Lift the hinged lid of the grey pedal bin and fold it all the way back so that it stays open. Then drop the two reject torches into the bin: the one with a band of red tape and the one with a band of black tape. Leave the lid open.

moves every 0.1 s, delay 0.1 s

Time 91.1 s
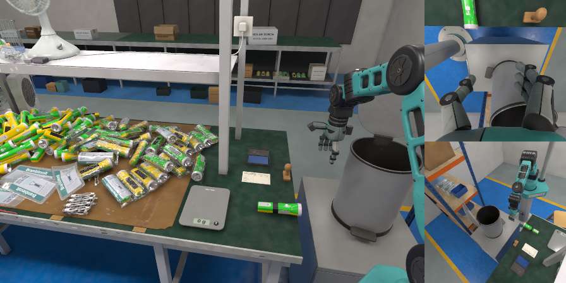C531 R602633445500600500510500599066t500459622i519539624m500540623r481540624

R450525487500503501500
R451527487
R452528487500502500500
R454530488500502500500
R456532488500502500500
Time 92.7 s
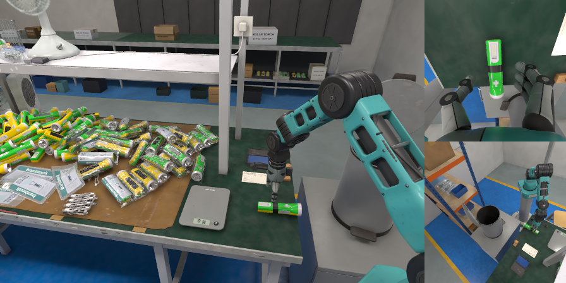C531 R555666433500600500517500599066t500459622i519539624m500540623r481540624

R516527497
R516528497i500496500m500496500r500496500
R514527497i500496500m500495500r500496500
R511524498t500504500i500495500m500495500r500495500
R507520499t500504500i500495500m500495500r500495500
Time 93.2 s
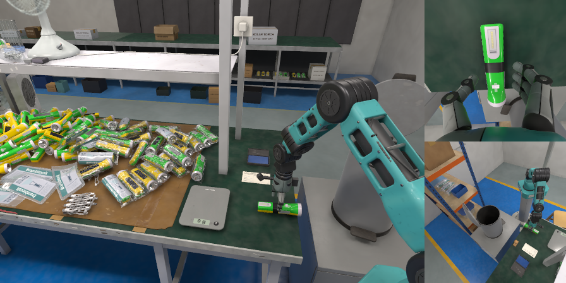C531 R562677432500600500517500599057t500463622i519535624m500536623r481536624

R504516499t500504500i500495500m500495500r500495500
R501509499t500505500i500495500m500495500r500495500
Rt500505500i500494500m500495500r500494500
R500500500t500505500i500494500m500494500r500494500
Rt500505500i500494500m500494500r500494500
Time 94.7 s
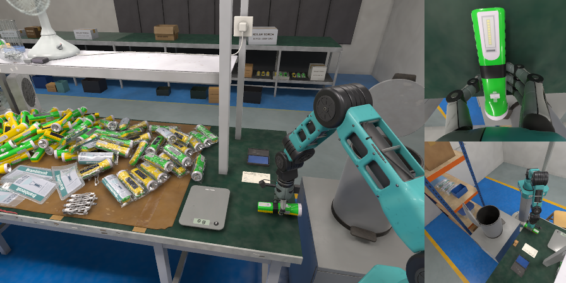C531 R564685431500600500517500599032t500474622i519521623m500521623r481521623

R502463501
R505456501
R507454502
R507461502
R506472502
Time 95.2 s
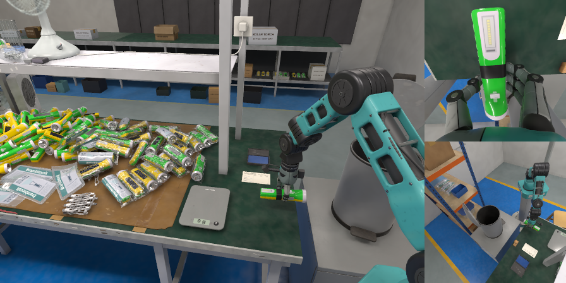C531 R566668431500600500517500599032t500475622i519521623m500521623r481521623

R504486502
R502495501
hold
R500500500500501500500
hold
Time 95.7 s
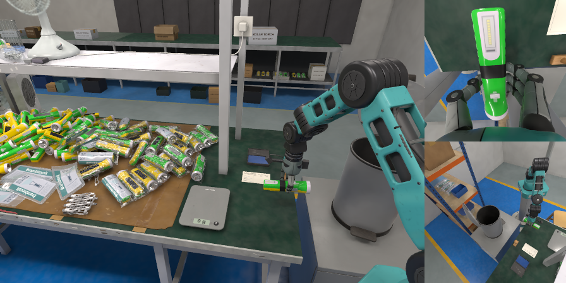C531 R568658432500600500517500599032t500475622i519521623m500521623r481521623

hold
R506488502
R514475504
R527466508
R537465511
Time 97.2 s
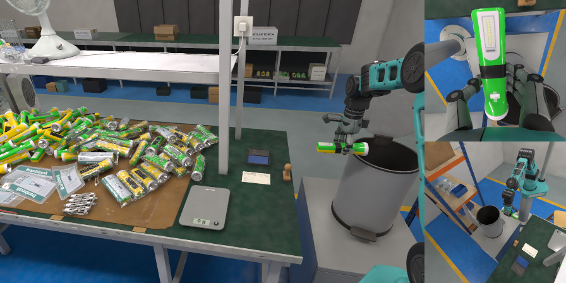C531 R616625446500600500517500598032t500475622i519521623m500521623r481521623

R554492516
R554496516
R554503516
R554511515
R549522514
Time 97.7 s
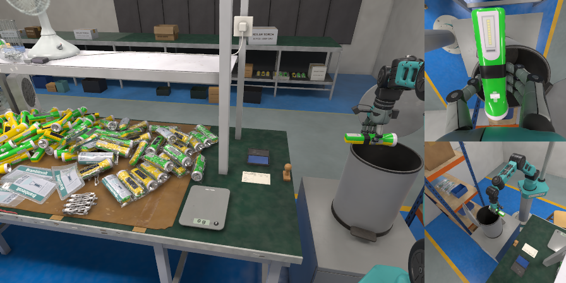C531 R647621455500600500517500598032t500475622i519521623m500521623r481521623

R543531512
R532538509
R522539506
R512536504
R507531502
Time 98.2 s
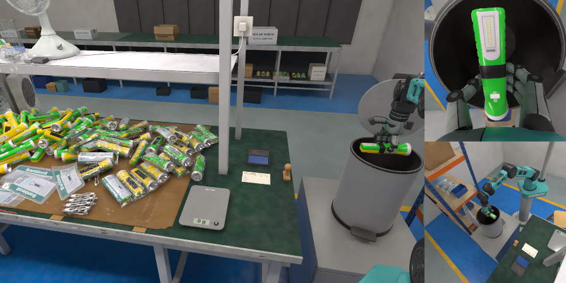C531 R667637461500600500517500599032t500475622i519521623m500521623r481521623

R503526501
R501520500
R500512500
hold
hold
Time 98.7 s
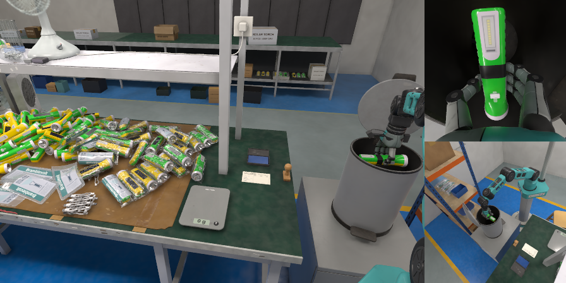C531 R669649461500600500517500598032t500475622i519521623m500521623r481521623

hold
Rt500509498i500495499m500495499r500495499
R500499500t500501500i500499500m500499500r500499500
R500498500t500499500i500501500m500501500r500501500
R500496500
R500487499t500500499i500501500m500501500r500501500
R499476498t500499500i500501500m500501500r500501500
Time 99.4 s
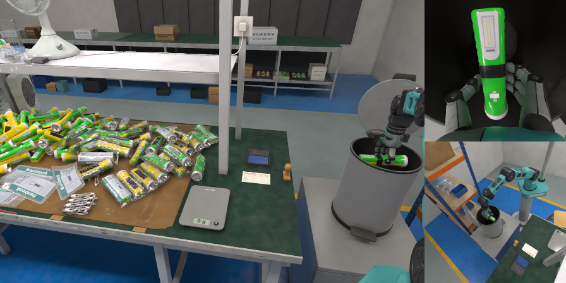C531 R669649461500600500517500598035t500472622i519522624m500522624r481522624

R498462495t500496500i500505500m500505500r500505500
R496453492t500492500i500510500m500510500r500510500
R493449486t500489500i500512500m500512500r500512500
R490450481t500488500i500513500m500513500r500513500
R488452476t500487500i500512499m500512499r500512499
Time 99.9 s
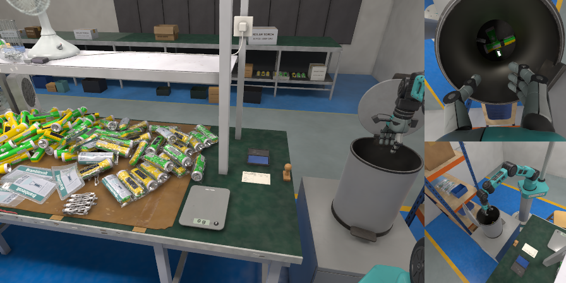C531 R668632459500600500517500599045t500468622i519528624m500528624r481528624

R486455471t500487500i500512499m500512499r500512499
R484459467t500487500i500512500m500512500r500512500
R483463466t500487500i500512500m500512500r500512500
R485472470t500488500i500512500m500512500r500512500
R488481477t500487500i500512500m500512500r500512500
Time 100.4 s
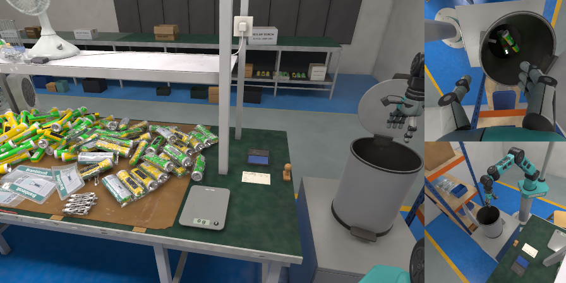C531 R660607443500600501517499599084t500449622i519548624m500548624r481548624

R494491487t500493501i500511500m500511500r500511500
R498497495
Rt500497499
hold
R501501502t500499499i500498500m500498500r500498500
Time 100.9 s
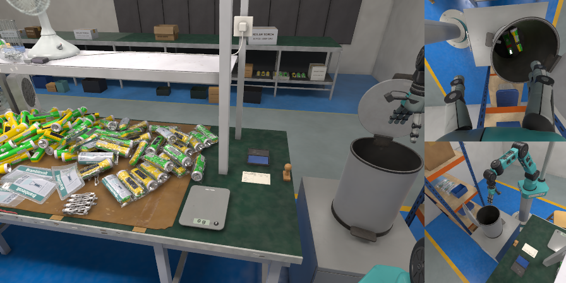C531 R656602436500600500517500599106t500438623i519563623m500563623r481563623

R504505511499504500500t500503500i500495500m500495500r500494500
R508510520499509500500t500507500i500492500m500492500r500492500
R510519524499514500500t500510499i500490499m500490499r500490499
R510524523499517500500t500510499i500490499m500490499r500490499
R508528519498518500500t500508499i500490499m500490499r500490499
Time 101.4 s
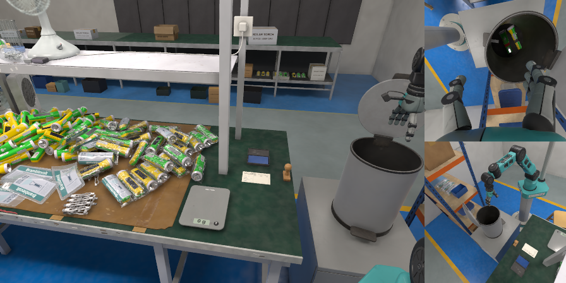C531 R659606443500600499528501596096t500444623i519554624m500554624r481554624

R506529514498519500500t500507500i500490500m500490500r500490500
R504529510498519499500t500506500i500489500m500489500r500489500
R504528508499519499500t500506500i500489500m500489500r500489500
R502527506499519500500t500507500i500490500m500490500r500490500
R502527504499519500500t500508499i500495500m500495500r500495500
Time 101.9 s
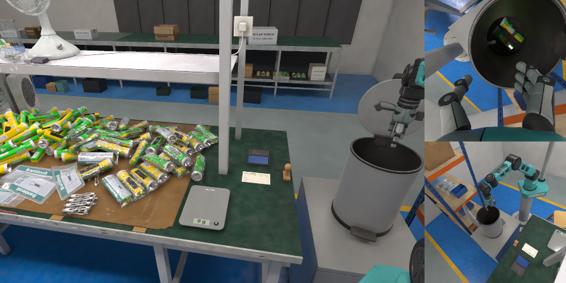C531 R662621450500600496559504581070t500454622i519538623m500539623r481538623

R502528504498519500500t500509499i500496500m500496500r500496500
R501527504498519500500t500510500
R501528504499519500500t500502500i500497500m500497500r500497500
R501528503499519499500t500498500i500499500m500499500r500499500
R501530502498519500500t500501500
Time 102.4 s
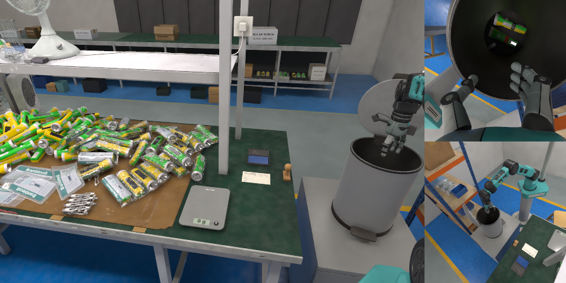C531 R663635452498600493583506556054t500464622i519532623m500532623r481532623

R500531502498518500500t500501500
R501534502498518500500t500508500i500497500m500497500r500497500
R501537502499518499500t500501500i500501500m500501500r500501500
R501542503499516500500t500501500i500501500m500501500r500501500
R500546503499512500500t500501500m500501500
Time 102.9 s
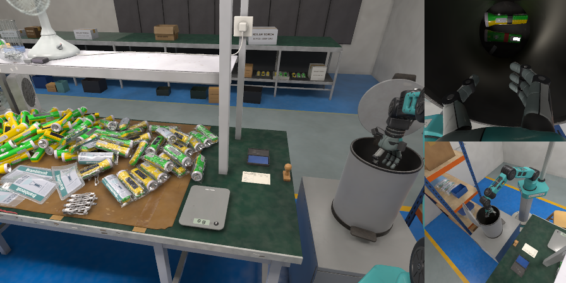C531 R663652453496599491596507526050t500466622i519530623m500531623r481530623

R500548503500507500500
R499546503
R499544503
R499542503
R500538503
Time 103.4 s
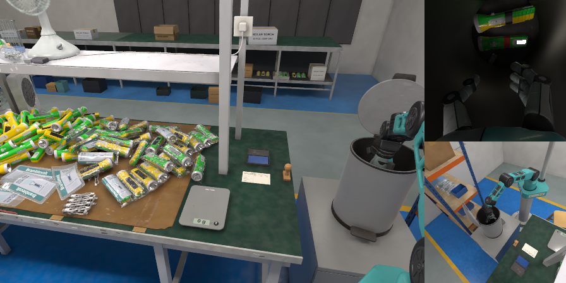C531 R663673455494599491599507514050t500466622i519532623m500532623r481532623

R500536503
R500533503
R499529503
R500523504
R500517503
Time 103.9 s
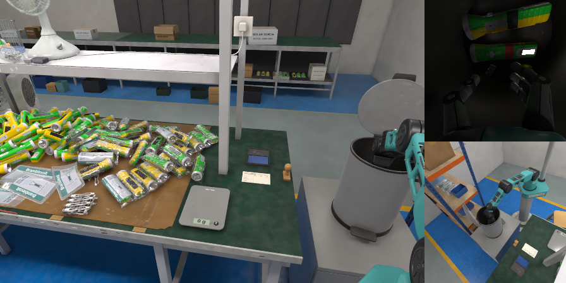C531 R663694457494599491599507514050t500467622i519532623m500532623r481532623

R500510501
R500505501
hold
hold
hold
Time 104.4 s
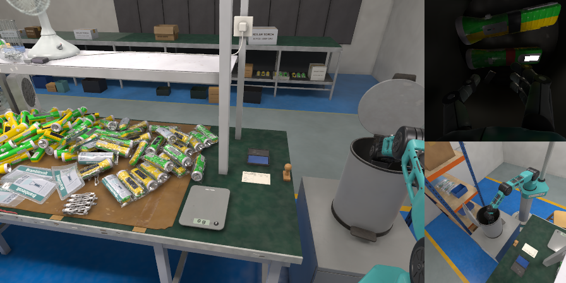C531 R663699458494599491599507514050t500467622i519532623m500532623r481532623

R501507501
R502514503
R503518504501499499500
R503517504
R501515503
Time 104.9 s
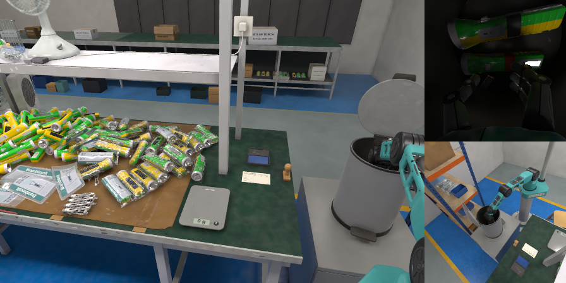C531 R664704459495600492599506515050t500467622i519532623m500532623r481532623

R501513502501500500500
R500510501
R501508500
R500506500
R500505500
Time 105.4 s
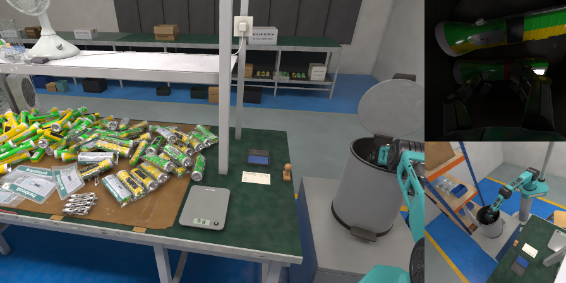C531 R664710460495600493599506515050t500467622i519532623m500532623r481532623

hold
R500505499
hold
hold
R499504499499500501500t500501500i500498500m500498500r500498500
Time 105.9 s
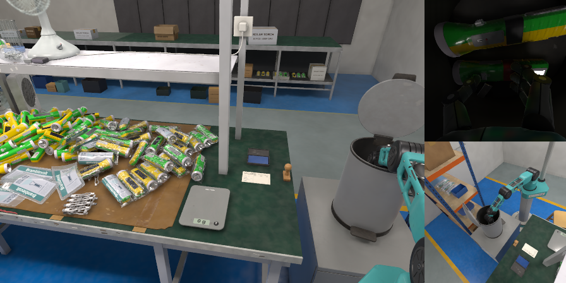C531 R664710460495600493599507515049t500468621i519532623m500532623r481532623

R500503499499500502500t500505500i500495500m500495500r500495500
hold
Ri500495500m500495500r500495500
Rt500500501i500495500r500495500
Rt500499500i500495500r500495500
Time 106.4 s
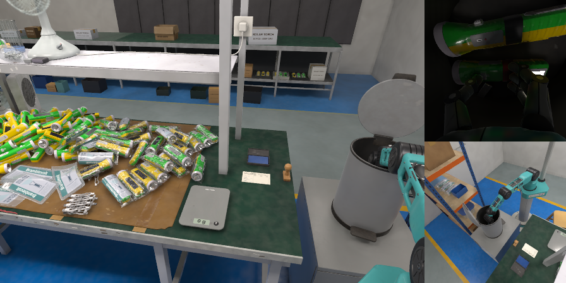C531 R665710460493599492599508515044t500471621i519527623m500530623r481527623

Ri500496500m500495500r500496500
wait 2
Ri500496500m500493500r500496500
R500503500i500499500m500496501r500499500
Rt500506499i500497499m500498500r500497499
hold
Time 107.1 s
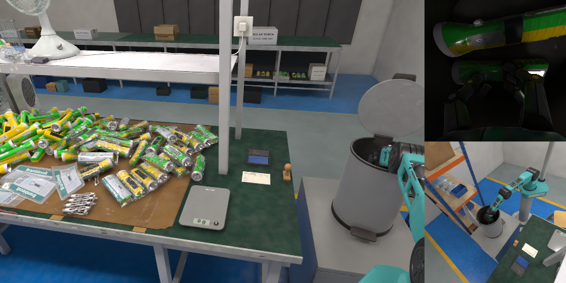C531 R665710460493599492599508515041t500470621i519521623m500525623r481521623

Rt500507499
Ri500498500m500499500r500498500
R499502499500500501500t500505499
Rm500498500
Rt500505500i500498500r500499500
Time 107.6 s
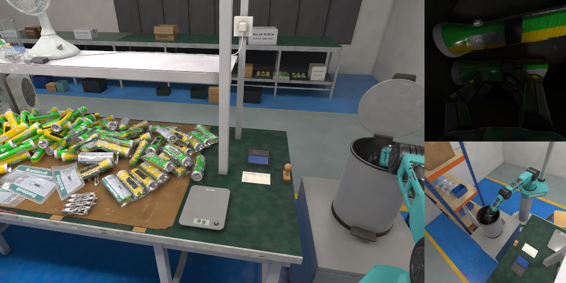C531 R665710460493599492599508515036t500474621i519518622m500525622r481518622

Rt500505500m500497501r500498500
R500501499t500505500
R500494499t500494503i500509503m500506502r500509503
R500485499t500474505i500529505m500522504r500529505
R500474500t500463502i500543501m500536501r500543501
R500466500t500465498i500536498r500536498
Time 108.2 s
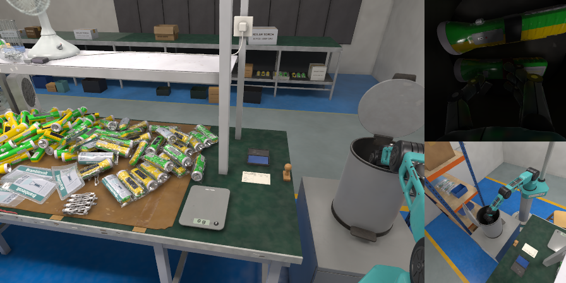C531 R665708460492599492598509515045t500471624i519526626m500530625r481526626

R500458499m500518497
R500452499i500509497m500509497r500509497
R500448498
R500447498
R500447498
